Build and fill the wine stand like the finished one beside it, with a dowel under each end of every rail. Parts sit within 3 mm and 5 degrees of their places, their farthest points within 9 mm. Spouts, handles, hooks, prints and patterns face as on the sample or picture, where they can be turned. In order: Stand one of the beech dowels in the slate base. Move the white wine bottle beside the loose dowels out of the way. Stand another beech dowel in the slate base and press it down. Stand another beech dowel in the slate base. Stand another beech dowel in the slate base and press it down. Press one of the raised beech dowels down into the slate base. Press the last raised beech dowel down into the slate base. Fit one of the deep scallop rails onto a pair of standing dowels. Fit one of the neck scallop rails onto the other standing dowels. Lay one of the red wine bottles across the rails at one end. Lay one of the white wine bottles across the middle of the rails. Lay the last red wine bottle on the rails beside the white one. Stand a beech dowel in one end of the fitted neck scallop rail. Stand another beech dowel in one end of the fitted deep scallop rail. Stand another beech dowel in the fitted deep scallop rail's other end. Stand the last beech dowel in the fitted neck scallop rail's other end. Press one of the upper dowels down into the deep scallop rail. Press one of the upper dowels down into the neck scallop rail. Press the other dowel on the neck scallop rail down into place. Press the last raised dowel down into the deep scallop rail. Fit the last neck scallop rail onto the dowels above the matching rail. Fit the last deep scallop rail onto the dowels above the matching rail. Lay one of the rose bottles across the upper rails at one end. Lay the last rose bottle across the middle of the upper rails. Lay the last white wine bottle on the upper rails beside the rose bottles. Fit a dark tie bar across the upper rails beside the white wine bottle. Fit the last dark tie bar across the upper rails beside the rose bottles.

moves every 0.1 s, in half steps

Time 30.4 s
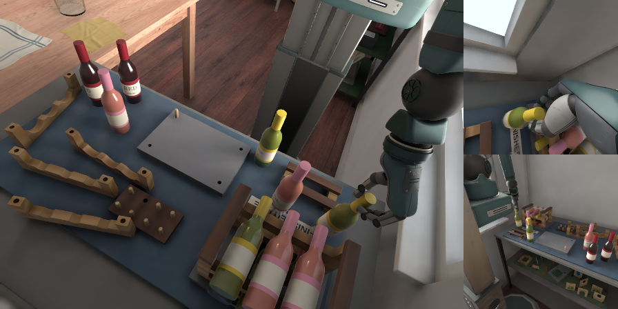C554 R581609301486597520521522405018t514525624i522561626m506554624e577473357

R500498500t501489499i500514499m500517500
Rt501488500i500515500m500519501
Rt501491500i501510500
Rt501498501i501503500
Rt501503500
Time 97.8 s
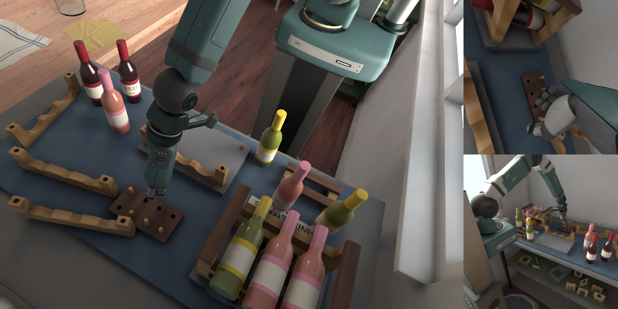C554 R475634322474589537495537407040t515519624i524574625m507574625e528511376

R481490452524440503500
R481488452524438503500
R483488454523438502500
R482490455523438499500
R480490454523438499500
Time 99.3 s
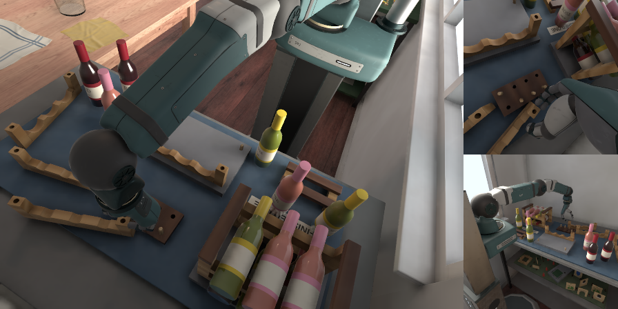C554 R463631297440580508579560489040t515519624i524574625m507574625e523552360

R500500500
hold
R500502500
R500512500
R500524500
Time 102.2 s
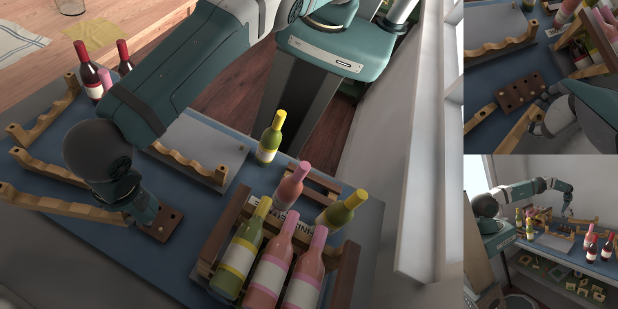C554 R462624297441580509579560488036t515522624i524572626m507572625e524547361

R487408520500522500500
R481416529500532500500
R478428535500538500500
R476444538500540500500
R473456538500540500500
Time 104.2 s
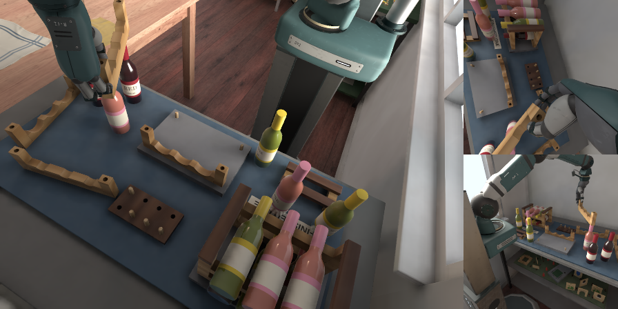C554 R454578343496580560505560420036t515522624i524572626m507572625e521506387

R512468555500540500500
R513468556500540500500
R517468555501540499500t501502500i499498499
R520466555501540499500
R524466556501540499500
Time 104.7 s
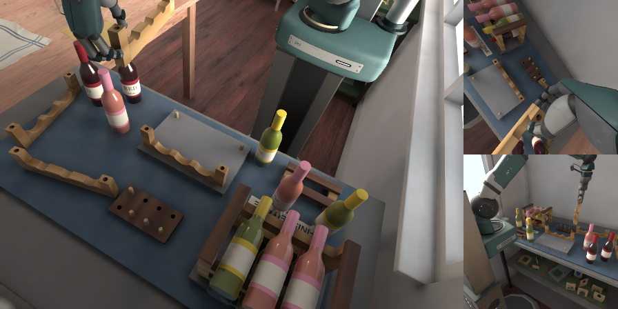C554 R459570357517580557476560424036t516521624i524572625m507572625e527495397

R527466559500538500500
R530468558500538500500
R533470558501540499500
R533472556501540499500
R533478553501540499500
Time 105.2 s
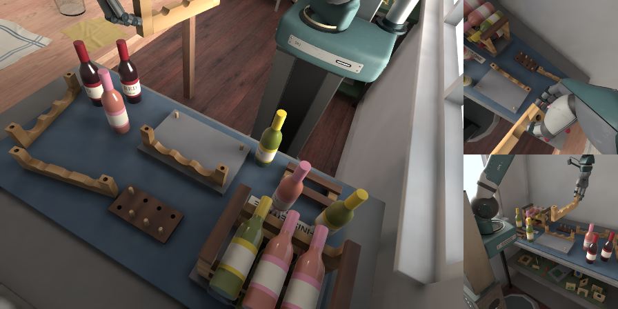C554 R467563372536580548451560436036t516521624i523572625m507572625e537485408

R531488549501540499500
R527500542500540500500
R522510537500540500500
R519522532501540499500t499504499i500499500
R517532529501540499500
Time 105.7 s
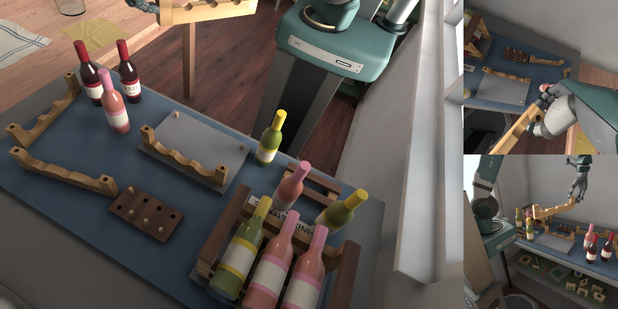C554 R475563382551580532432560457036t516521624i523572625m507572625e544480415

R512548522501540499500
R509560517500538500500
R503574511500538500500
R502582507500540500500
R499588504500540500500
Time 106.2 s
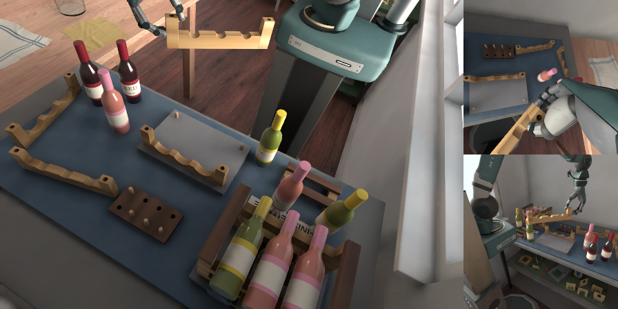C554 R477580385559580512422560484036t515521624i523572625m507572625e542480415

R500590503500540500500
R500592503500540500500
R499590504500540500500
R500588506500538500500
R502584504500536500500
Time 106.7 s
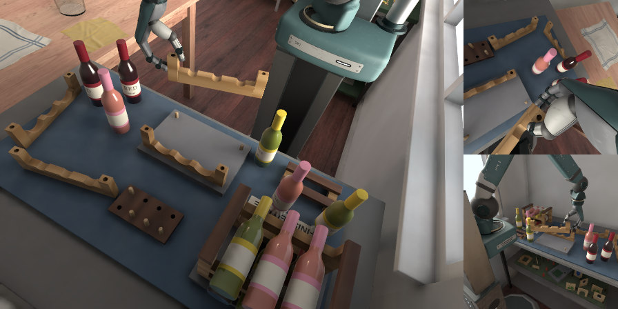C554 R477603385560580491421560512036t515521624i523572625m507572625e532486413

R500574503501532501500
R501566501501530501500
R501558501501526501500
R501550501500520500500
R500540503500516500500
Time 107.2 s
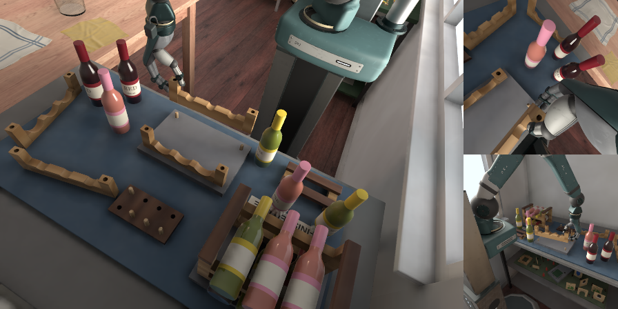C554 R477620385555580477426560531036t515521624i523572625m507572625e524492410

R500532503500512500500
R501524501500508500500
R501518501500506500500
R500512500
R500510500
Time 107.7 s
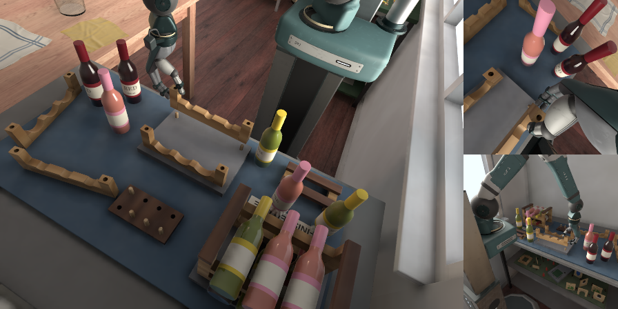C554 R477626385553580473429560536036t515521624i523572625m507572625e521495409

R500510500
R500510500
R500508500
R500508500
hold
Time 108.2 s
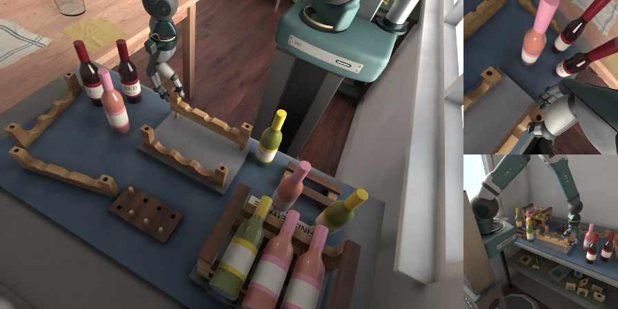C554 R477629385553580473429560536036t515521624i523572625m507572625e519497409

hold
hold
R501502499
R504506498500502500500
R503508500
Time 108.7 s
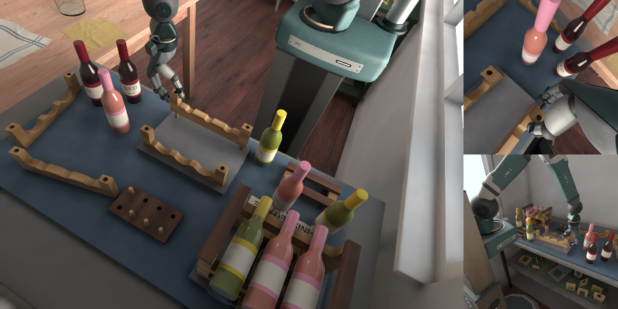C554 R477629385553580472429560537036t515521624i523572625m507572625e519497409

R501506499
R500506500
R500506500
R500508500
R500510500
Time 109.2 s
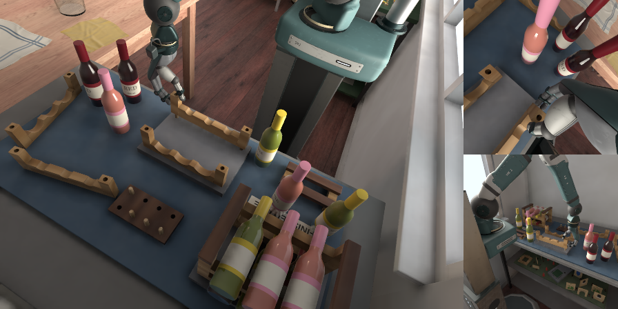C554 R477631385553580472429560537036t515521624i523572625m507572625e518498408

R499512501
R499512501
R500508500
hold
hold
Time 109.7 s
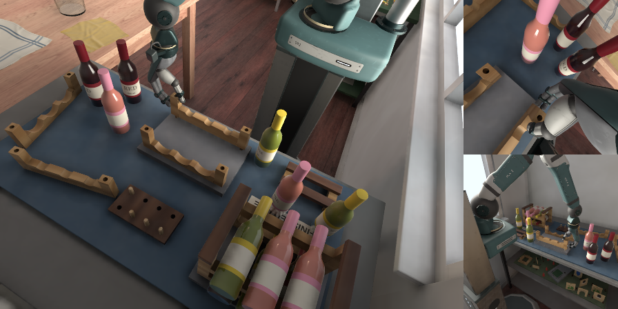C554 R477633385553580472429560537036t515521624i523571625m507572625e517499408

Rt500502500
Rt500501500m500499500
Rt500498500i500502500m500502500
Rt500498500
Rt500498500i500502500m500502500
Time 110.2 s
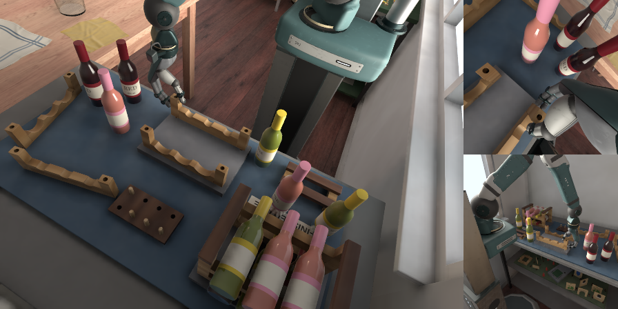C554 R477633385553580472429560537039t515519624i523573625m507573625e516500408

Rt500499500i500502500m500502500
hold
hold
R500498500t500499500i500501500m500501500
hold
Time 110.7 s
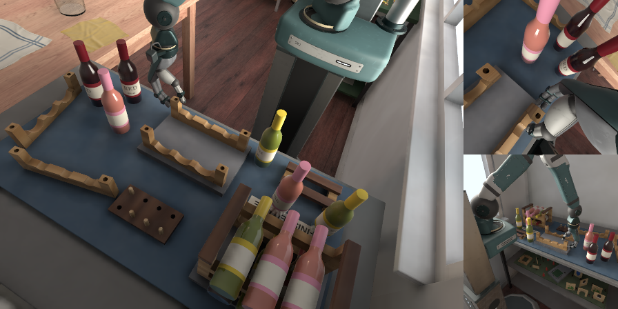C554 R477633385553580472429560537042t515518624i524575625m507575625e517500408

hold
hold
R500486500
R500470500500498500500
R503450497499492504500
R508444494497482509500t500506500i500495500m500495500
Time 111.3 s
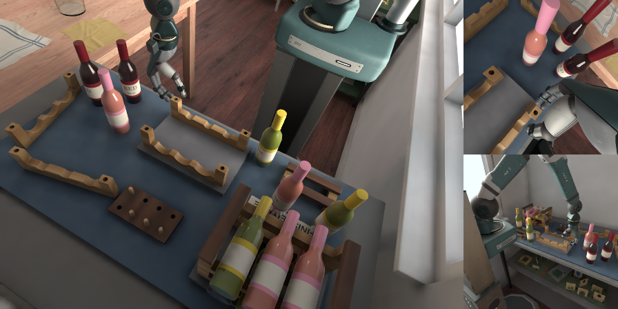C554 R477626385553581473427559534042t515518624i524575625m507576625e520496409

R521458484495464517500t500512500i500489500m500489500
R537482472495448523500i500489500m500489500
R550500462495440528500t501502500i500499500m500499500
R555510459495440528500t502514496i499493498m499493498
R558516459498440528500t500502500i500497500m500497500
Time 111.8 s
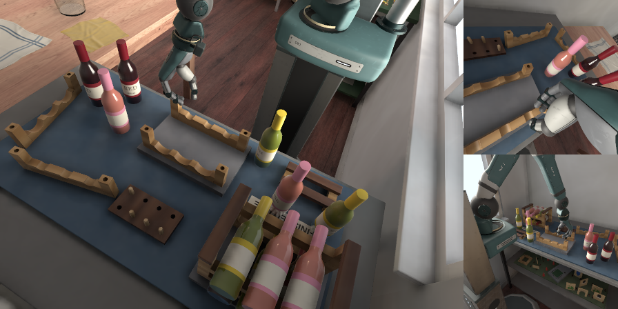C554 R488624378542591493409541492017t516533623i523564624m506564624e530488407

R558522459498440528500
R554526460498442528500t500499500i500501500
R547530465500446530500t502517494i499492497m499492496
R535538475499454527500t500504499i500498499m499498499
R524542484499464524500t501512496i499493498m499493497
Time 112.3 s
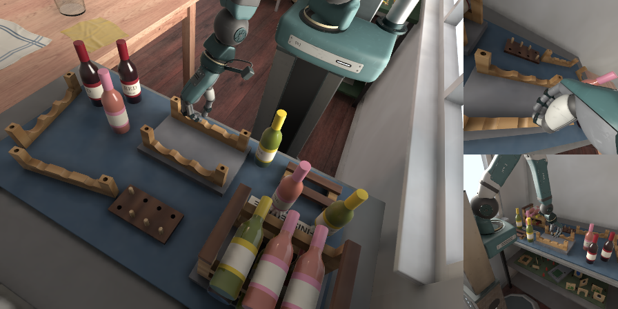C554 R498632371517598507416518450003t516541621i523559623m506559623e532490400

R512544493499478516500t502517493i499490497m500491497
R507542496500490508500t499496502i500503501m500502501
R501536499t498486505i501507503m501507504
R501528499500500500500
R500516500t499490503m500504502
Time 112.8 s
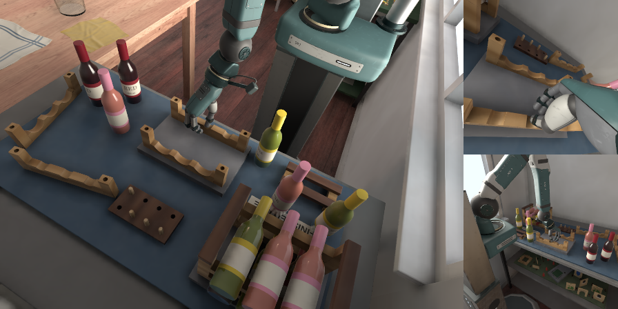C554 R499641370511599508419514443012t516535623i523562625m507561625e526498394

R500508500t499494501
Rt499494502m500501500
Rt498493502
R503506503
R503496503t498493502
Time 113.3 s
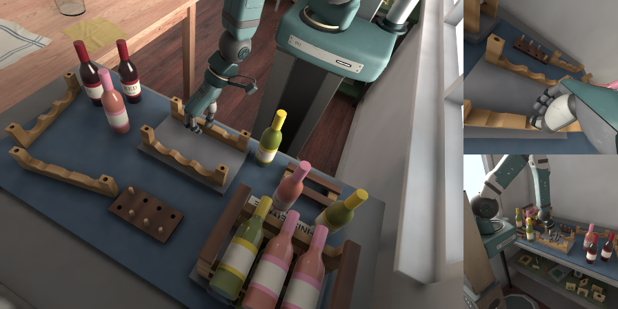C554 R498640370511599508419514443015t516532624i523562626m506562625e526498394

R502482504t498487501i500506500m500506500
R489464506506494500500t499481500i500516500m500516500
R472452512511488500500t500487499
R450448524520478499500t501494499
R432448535527470498500
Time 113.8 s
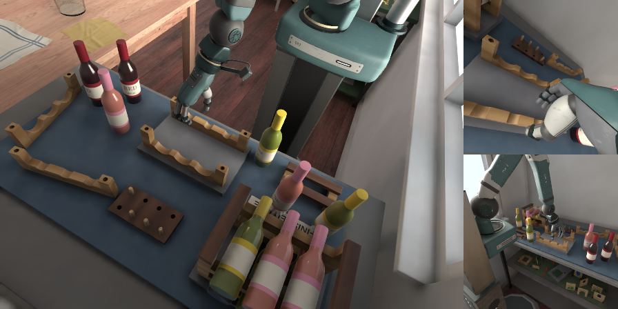C554 R491631374510598519425520437048t515515625i523578626m507578625e531491400

R423448541530466495500
R421448544528464493500
R421448544527460492500
R419448545525458491500
R421448546524458489500
